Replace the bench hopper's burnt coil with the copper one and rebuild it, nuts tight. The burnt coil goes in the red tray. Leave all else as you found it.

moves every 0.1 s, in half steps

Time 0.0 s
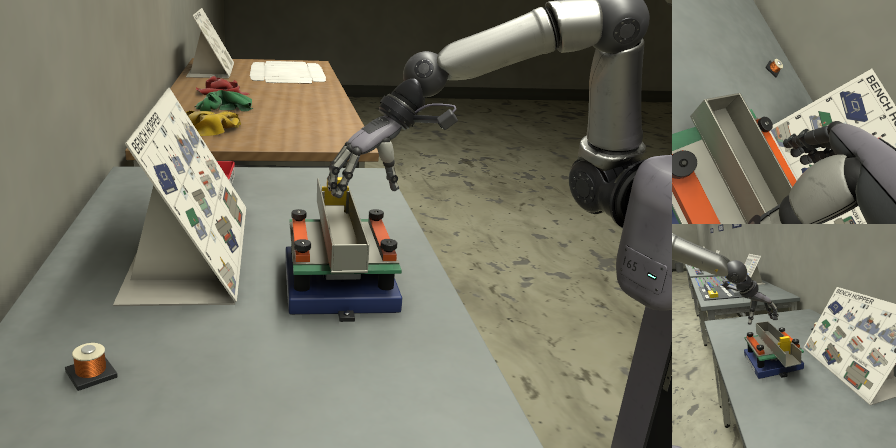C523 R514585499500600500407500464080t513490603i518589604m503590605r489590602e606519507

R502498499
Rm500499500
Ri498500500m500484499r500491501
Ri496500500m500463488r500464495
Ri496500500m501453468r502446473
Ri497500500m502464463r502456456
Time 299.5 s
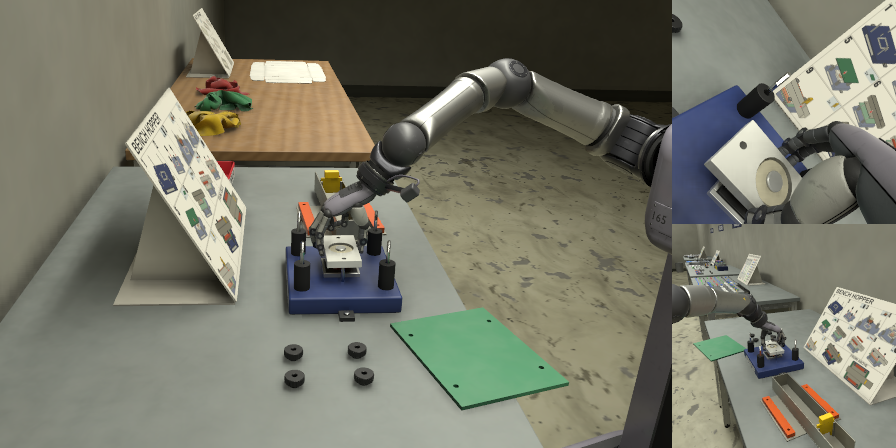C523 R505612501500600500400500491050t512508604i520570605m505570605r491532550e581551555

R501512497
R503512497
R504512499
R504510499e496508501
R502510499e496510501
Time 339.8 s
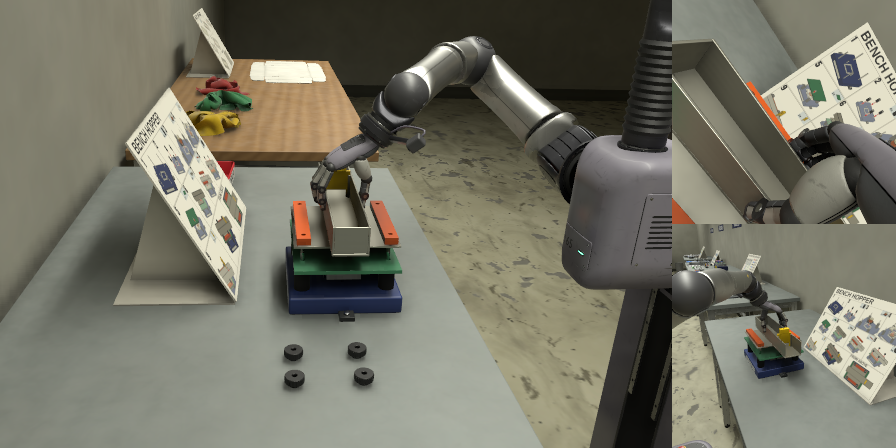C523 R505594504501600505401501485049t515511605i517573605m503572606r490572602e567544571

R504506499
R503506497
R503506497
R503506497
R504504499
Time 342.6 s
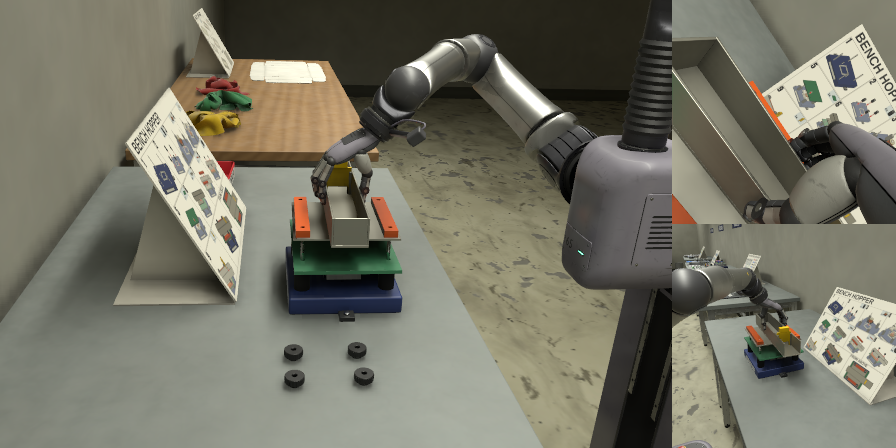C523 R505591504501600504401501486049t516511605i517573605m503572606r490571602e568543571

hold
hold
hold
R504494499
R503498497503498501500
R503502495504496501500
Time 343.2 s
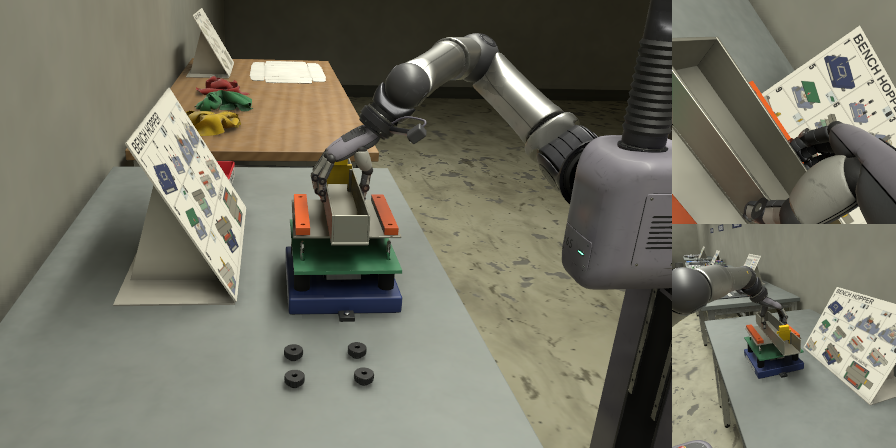C523 R505590504500600505401501485049t516511605i517573605m503572606r490571602e568542571

R503506495
R503506497
R503506497500498500500
R504504499
R503504497
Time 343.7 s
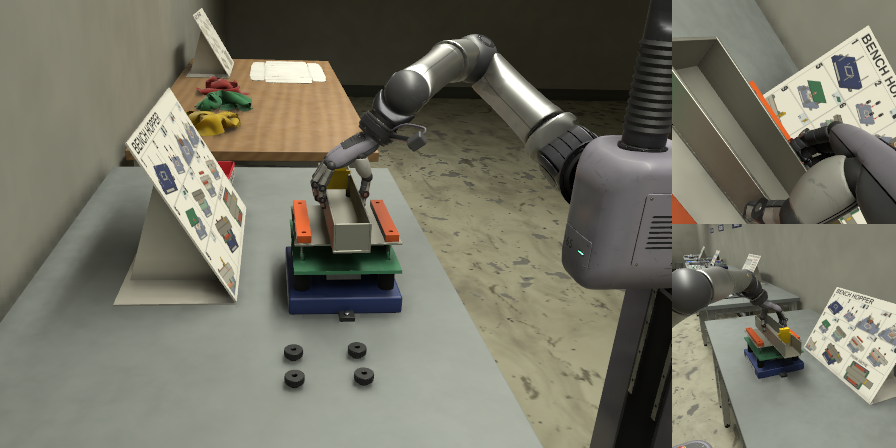C523 R505593504501600506401502483049t516511605i517573605m503572606r490571602e568543570

R501506497
R503506497
R504506499
R504506499
R504506499
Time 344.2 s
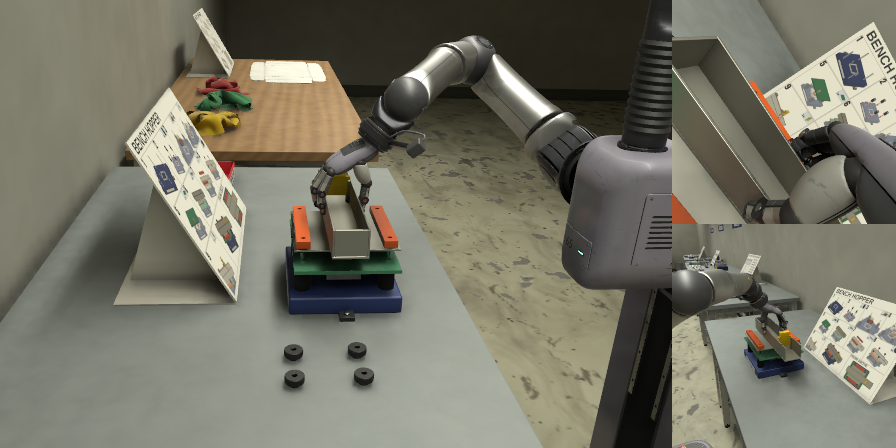C523 R505596504501600506401501483049t516511605i517573605m503572606r490571602e567543570

R504506499
R503506497
R503506497
R503506497
R504508499
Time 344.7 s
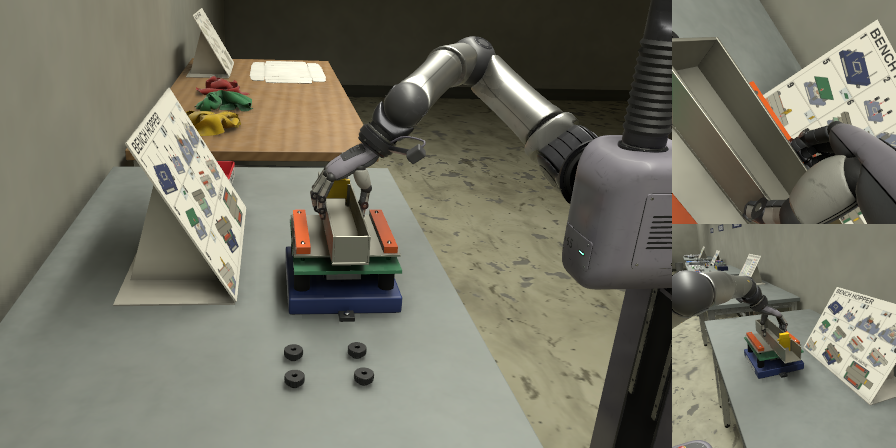C523 R505598504500600506401501483049t516511605i517573605m503572606r490571602e567544570

R504512499e495512504
R502516499
R501494497e502498499
Re503492497
hold
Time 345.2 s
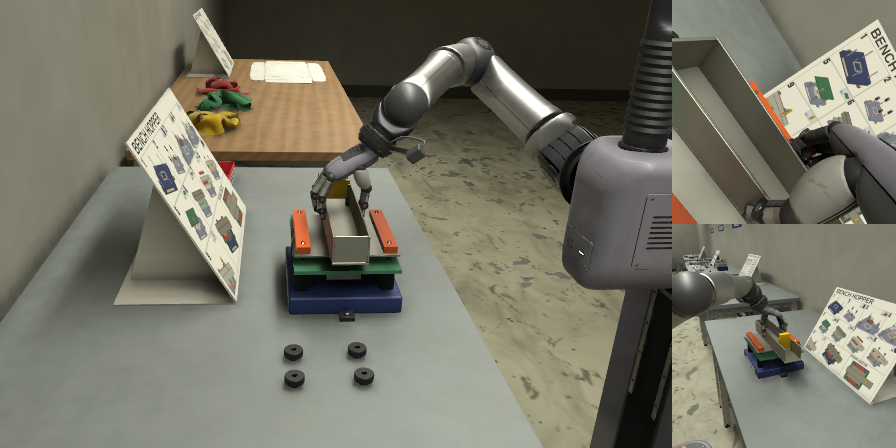C523 R505597504500600506401501483049t516511605i517573605m503572606r490571602e567544570

hold
hold
hold
R502494499
R502490499502500499500
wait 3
R503496497
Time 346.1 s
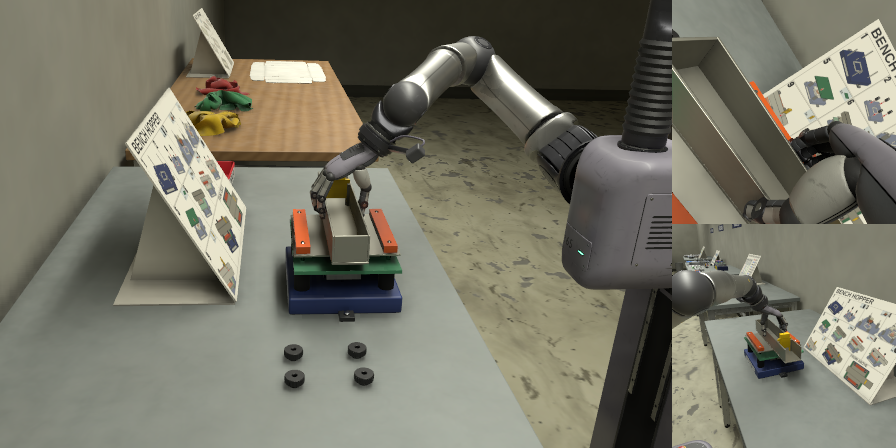C523 R505597504501600506401502483049t516511605i517573605m503572606r490571602e567544570

R503502497
R503506497
R504506499
R502508499499502498500
R502510499
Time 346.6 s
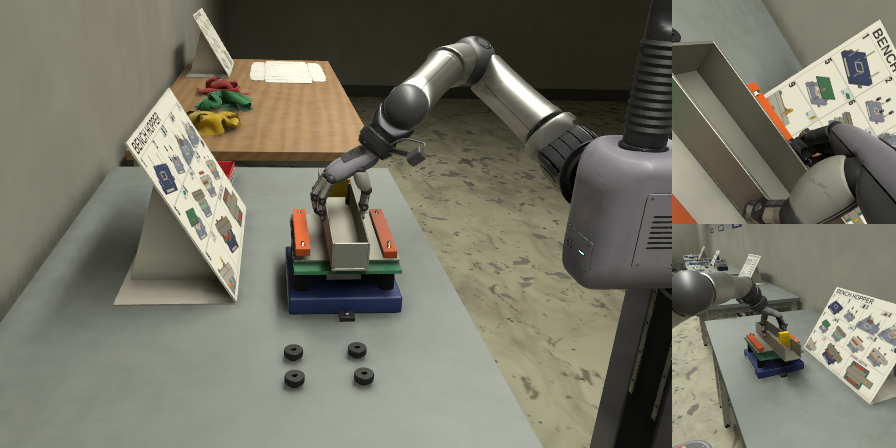C523 R505598504500600506401501483049t516511605i517573605m503572605r490571602e567544570

R502512499
R503512501
R503512501501500497500
hold
hold
R503500501
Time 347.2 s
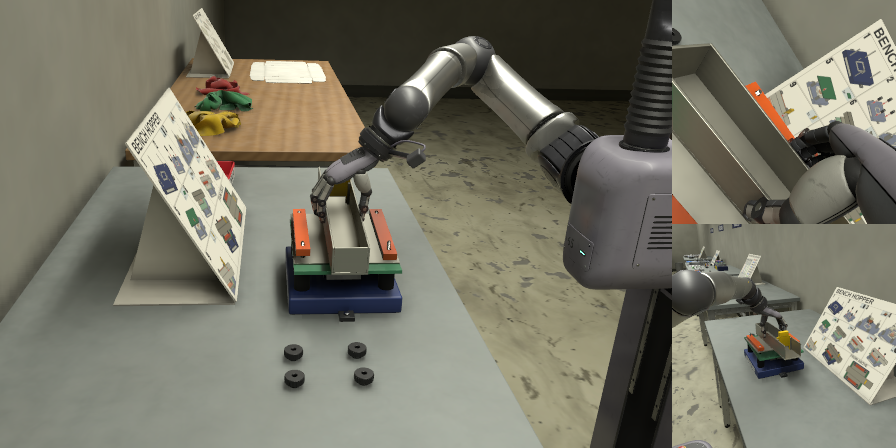C523 R505599504500600506401501483049t516511605i517573605m503572605r490571602e566544570

R503490501
R503478501
R503468501
R503458501
R504454501
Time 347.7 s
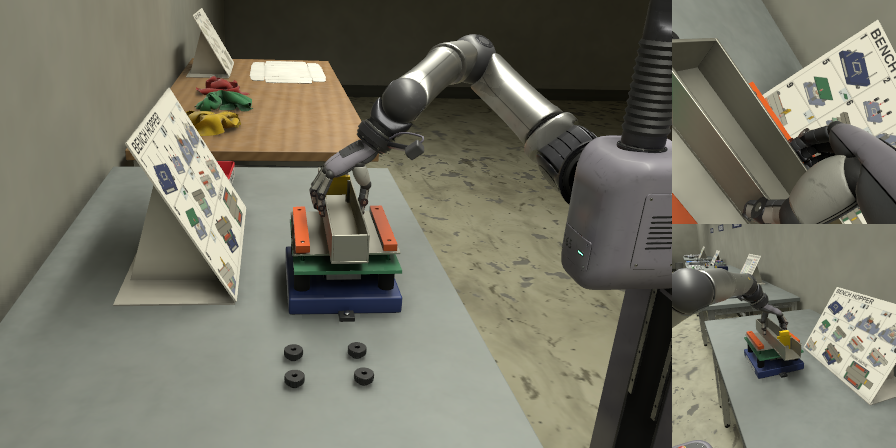C523 R505595504502600507401503483049t516511605i517573605m503572606r490571602e567543570

R504454499
R503460497
R505468496
hold
hold
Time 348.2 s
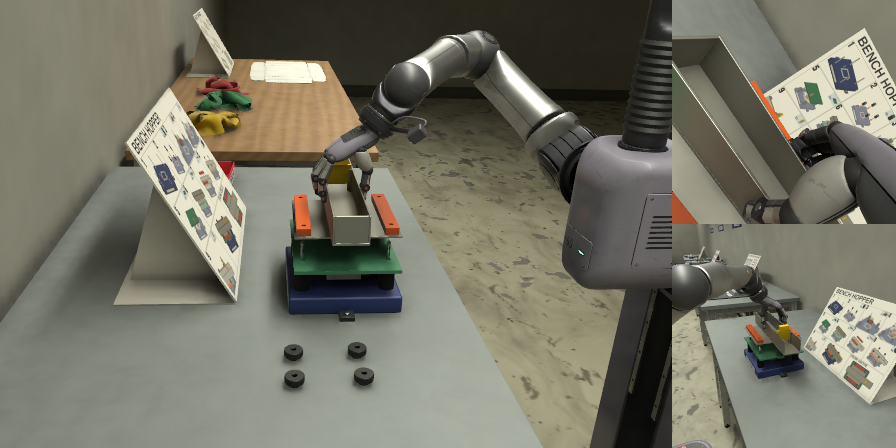C523 R505590504502600506401503484049t516511605i517573605m503572606r490571602e568541569

hold
hold
R501494497501500502500
R501500497503498503500
R501504497
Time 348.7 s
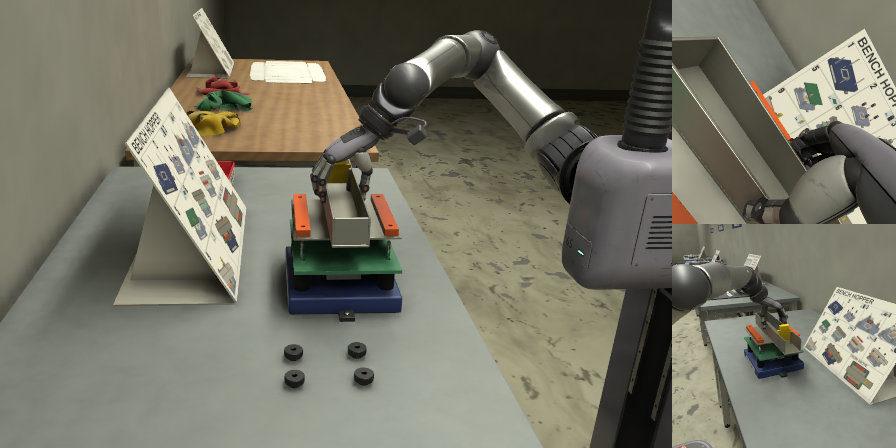C523 R505590504501600507401502483049t516511605i517573605m503572606r490571602e568541569

R501506497
R504506499
R504506499
R504506499
R501504497
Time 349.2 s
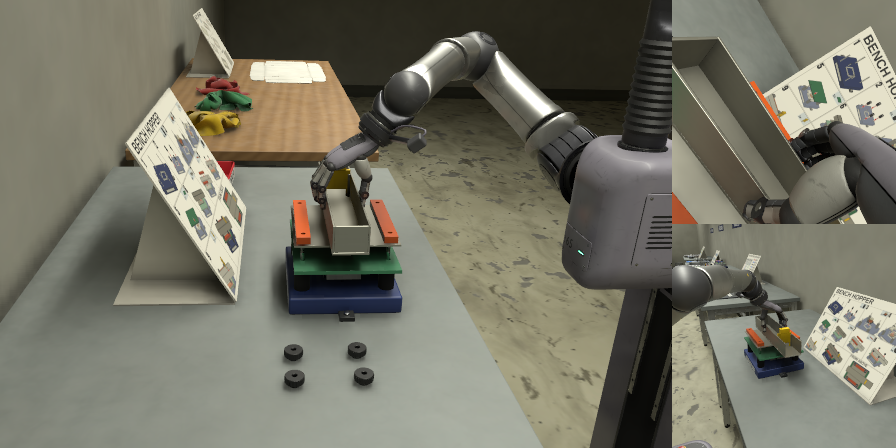C523 R505593504500600508402502483049t516511605i517573605m503572606r490571602e568541569

R501504497
R503504497
R504506499
R504506499
R504506499e494510502
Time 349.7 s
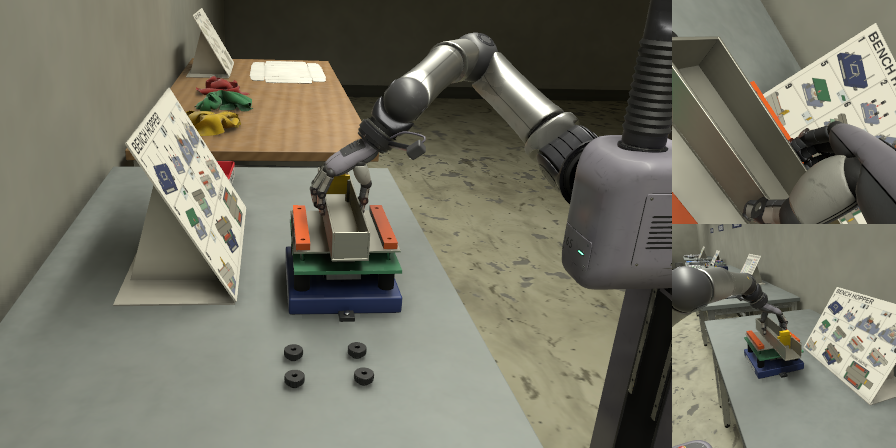C523 R505596504500600508402502483049t516511605i517573605m503572606r490571602e567542569

R503506497
R503506497
R503506497
R503506497
R504506499
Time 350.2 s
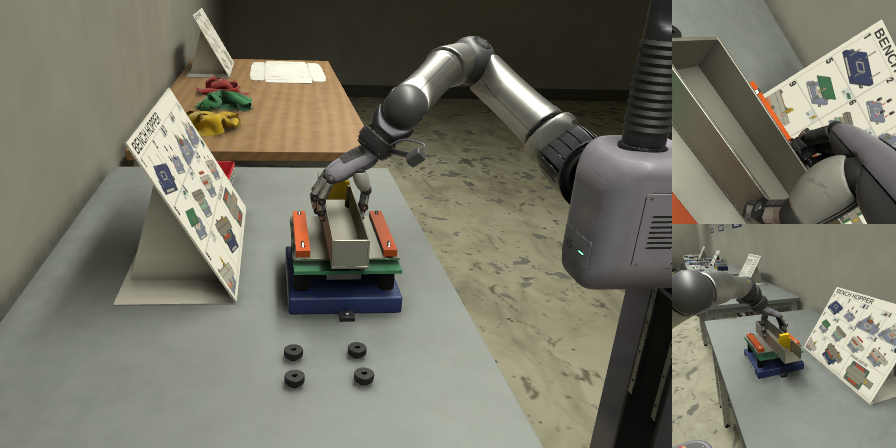C523 R505598504500600508402502483049t516511605i517573605m503572606r490571602e566543570

R502506499
R502506499
R501504497
hold
R503496497
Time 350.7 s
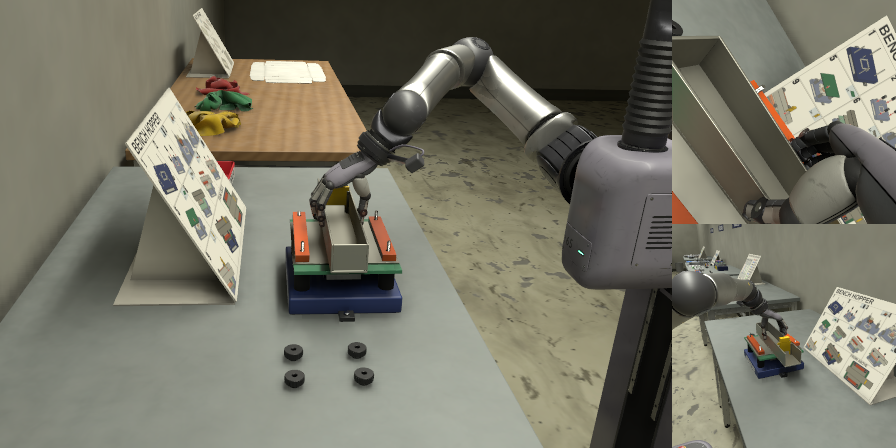C523 R505601504500600508401502483049t516511605i517573605m503572606r490571602e566544570

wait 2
R504498499t500527493i500486499m501490498r499500500
Rt500499500i500499500m500499500r500499500
Rt500499500i500501500m500501500r500501500
Rt500497500i500502500m500502500r501502500
Rt500497499i500503500m500504500r500504500
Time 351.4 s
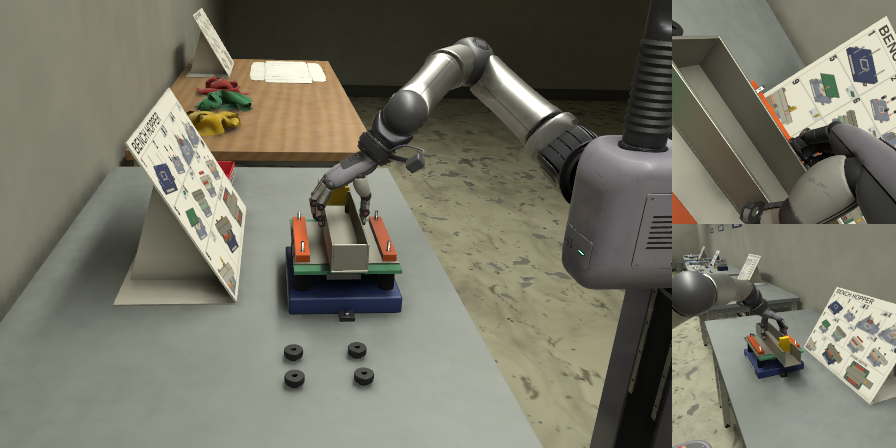C523 R505601504500600508401501483054t517508605i517575605m503574606r490573602e566544570

Rt499491499i500508500m500508500r500508500
Rt498486499i500513499m500513499r500511500
Rt497490500i501510499m500508499r500508500
Rt497496500i501502500m501502499r500502500
Ri501496501m501496500
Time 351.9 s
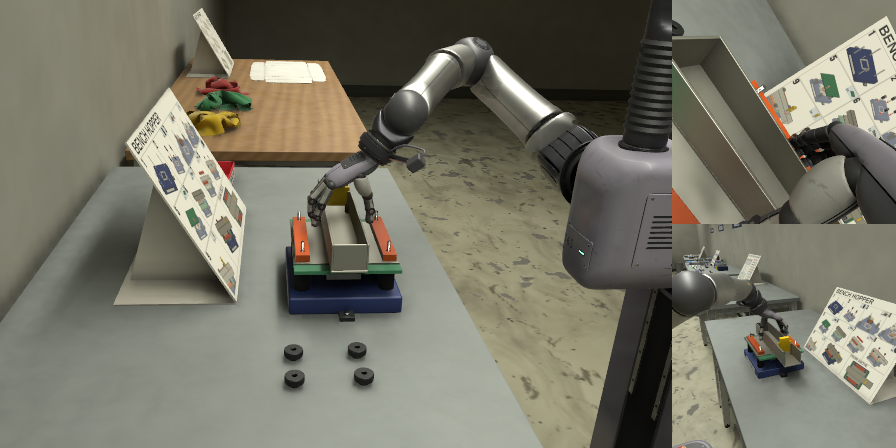C523 R505601504500600508401501483078t514495604i517587604m503585605r490584602e566544570

R501488497i500494501r499498500
R501470497
R503446497
R506428494
R518422485498504501500
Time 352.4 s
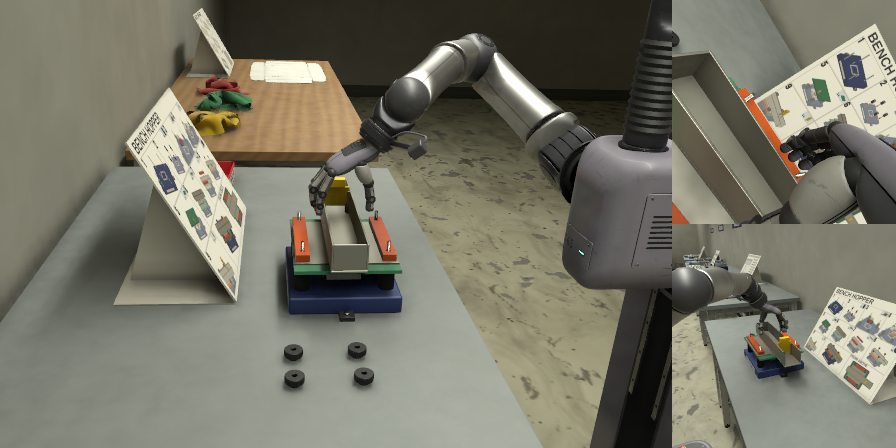C523 R506594504500600508401501483072t513497604i518581606m504582605r489582602e568542570

R539428472492508501500
R551444464489512499500
R555460463487512500500e513482496
R543478471492510501500e507488496
R523490482
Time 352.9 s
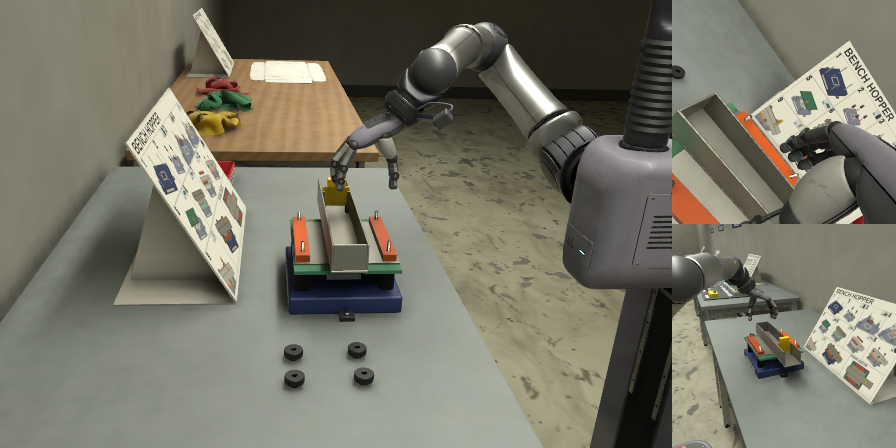C523 R514583498500600502401500489072t513496604i518581606m504582605r489582602e571537568

R509496491
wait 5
R499500498
hold
R499500496
hold
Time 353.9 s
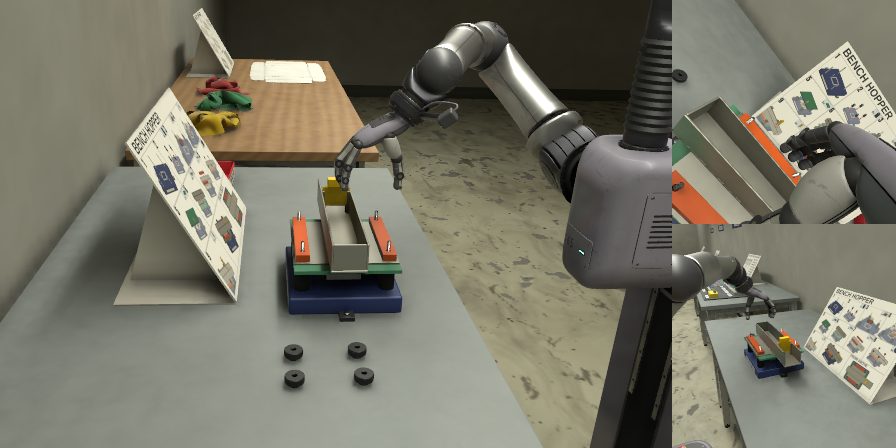C523 R515582497500600500400500491072t513496604i518581606m504582605r489582602e571536568

hold
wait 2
Rm500499500
Rt500499501i499502500m500488498r500494500
Rt500496500i497505499m500466486r501472494
Rt500494499i496507498m501461470r502456475
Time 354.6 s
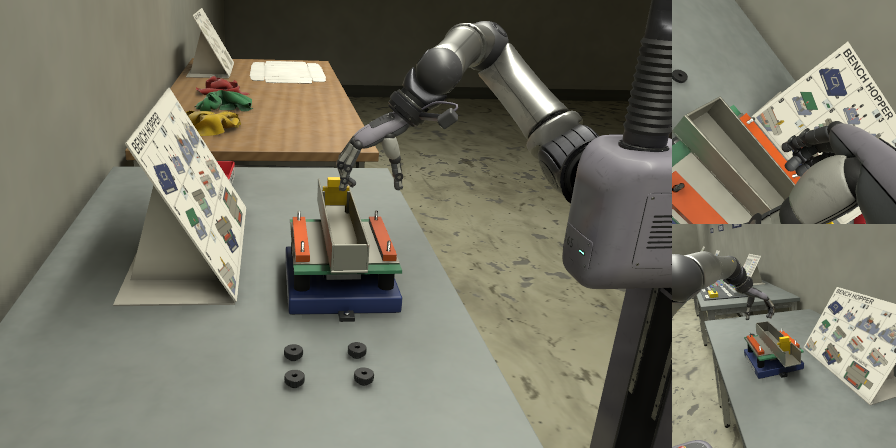C523 R515582497500600500400500491068t513495604i516584605m503567602r489573602e571536568

Rt500495499m502469461r502460461
Ri498503499r502479461
hold
Rm500499495
Rr500500497
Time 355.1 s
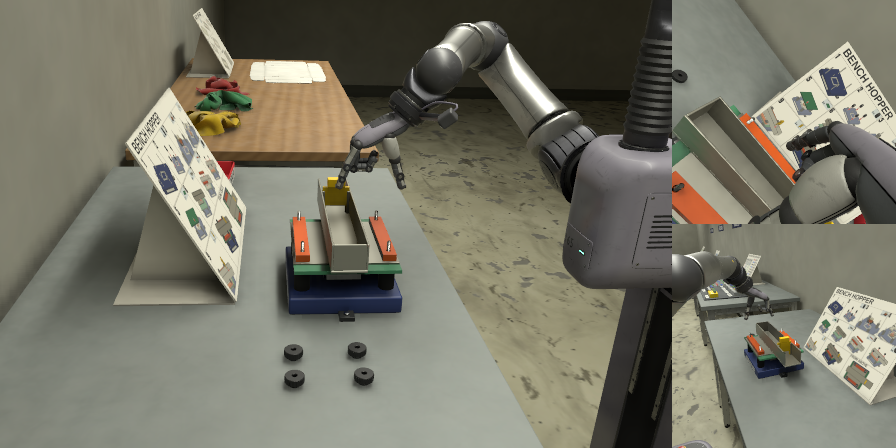C523 R515582497500600500400500491060t513490603i513589604m505536563r491533557e571536568

hold
R500502487t500508501i500486502
R498506467500498500500t500511501i500483502
R494510437500494500500t500513501i500485501
R490516406500490500500t500512500i500489500
R489520384500488500500t500512500i500490500e446476408
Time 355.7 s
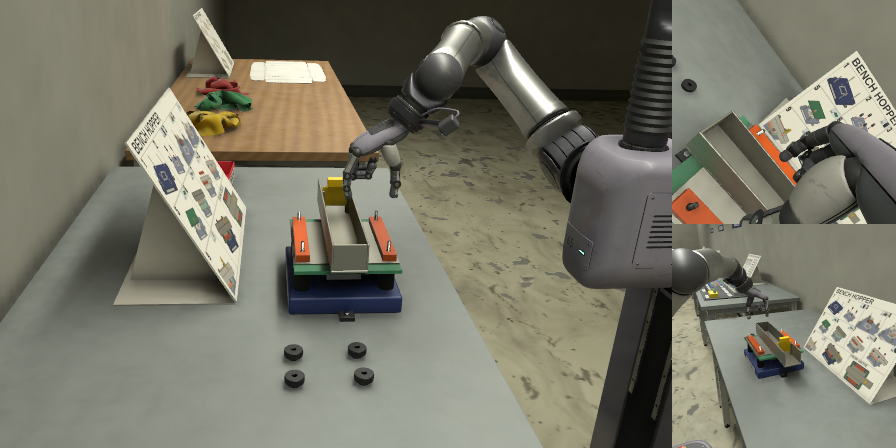C523 R514584488500600500401500488038t513503605i513571606m505536562r491533556e567533561

R486524370500486500500t500512500i500496500e443482397
R487526365498486501500t500504500i500496500e444492390
R487530365498484501500t500503500e450498386
R489542371498484501500t500502500e453508389
R490562381498484501500t500504499i500494499r500500499e455520397
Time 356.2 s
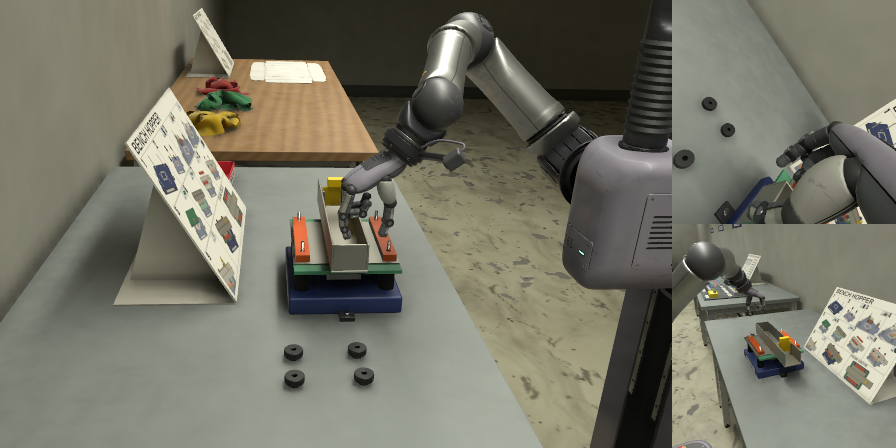C523 R511590461500600501402500478025t513513605i513564606m505536562r491533556e556531538

R491586404498484501500t501515497i501484496m500500498r500500498e456532413
R494606432498484501500t500501500i500501500m500501500r500501500e460542435
R498606461498484501500m500500501r500500501e465542459
R499592484498488501500r500500501e473536477
R501564496500492500500
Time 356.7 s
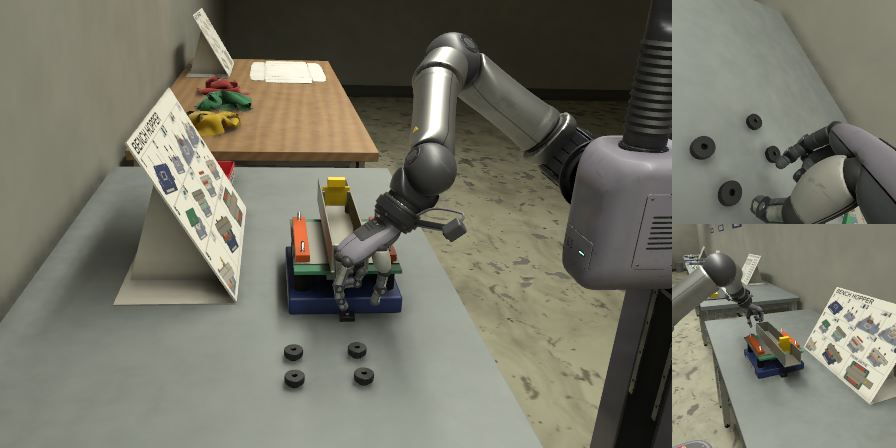C523 R510610447500600500405500467021t513516604i513563605m505536562r491534556e548538525

R502536499
hold
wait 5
R500498500
hold
hold
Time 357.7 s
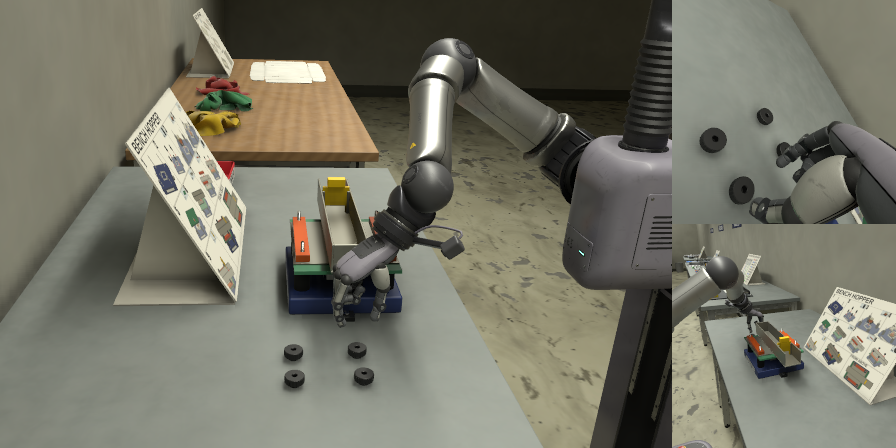C523 R510614447500600500406500466022t513515605i513564605m505536563r491534556e547540524

R503516501
R503534501
R503548501
R502550499
R501548497
